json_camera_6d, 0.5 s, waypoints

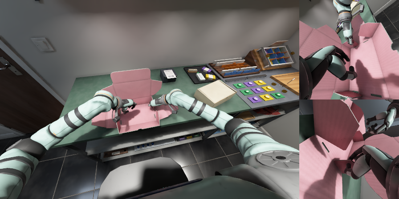R 23 39 682, -16 19 97, -99 4 -17, 0, tips 12 32 90, 16 43 92, 6 38 50. L -113 63 584, -2 57 82, -74 55 -40, 10, tips 14 -22 90, 15 -53 89, 5 -36 61. Base. Head -11 47. Camera 591, 1 -64 -77
{"right": {"position": [0.023, 0.039, 0.682], "rotation": [0.075, 0.980, -0.185, -0.985, 0.044, -0.167], "gripper": 0.000, "thumb": [0.012, 0.032, 0.090], "index": [0.016, 0.043, 0.092], "middle": [0.006, 0.038, 0.050]}, "left": {"position": [-0.113, 0.063, 0.584], "rotation": [0.677, 0.613, -0.407, -0.736, 0.547, -0.398], "gripper": 0.010, "thumb": [0.014, -0.022, 0.090], "index": [0.015, -0.053, 0.089], "middle": [0.005, -0.036, 0.061]}, "base": [0.000, 0.000, 0.000], "head": [-0.199, 0.821]}

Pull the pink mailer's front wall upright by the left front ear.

{"right": {"position": [0.023, 0.043, 0.686], "rotation": [0.077, 0.978, -0.194, -0.985, 0.045, -0.165], "gripper": 0.000, "thumb": [0.016, 0.047, 0.081], "index": [0.019, 0.029, 0.081], "middle": [0.005, 0.037, 0.053]}, "left": {"position": [-0.161, 0.096, 0.545], "rotation": [0.374, 0.811, -0.450, -0.928, 0.327, -0.181], "gripper": 0.010, "thumb": [0.014, -0.024, 0.089], "index": [0.015, -0.055, 0.092], "middle": [0.005, -0.037, 0.062]}, "base": [0.000, 0.000, 0.000], "head": [-0.199, 0.820]}
